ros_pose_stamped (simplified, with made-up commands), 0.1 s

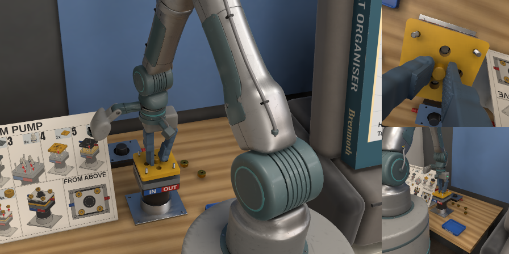R 462 133 173, -1 0 -100, -6 100 0, 16. Base. Camera -619 366 1086, 77 -24 -59, -26 -96 5
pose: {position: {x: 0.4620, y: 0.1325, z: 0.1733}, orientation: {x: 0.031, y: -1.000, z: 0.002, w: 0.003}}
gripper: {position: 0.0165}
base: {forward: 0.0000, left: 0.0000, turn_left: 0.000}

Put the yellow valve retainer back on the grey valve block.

pose: {position: {x: 0.4623, y: 0.1326, z: 0.1680}, orientation: {x: 0.031, y: -1.000, z: 0.000, w: 0.000}}
gripper: {position: 0.0105}
base: {forward: -0.0001, left: 0.0001, turn_left: 0.000}
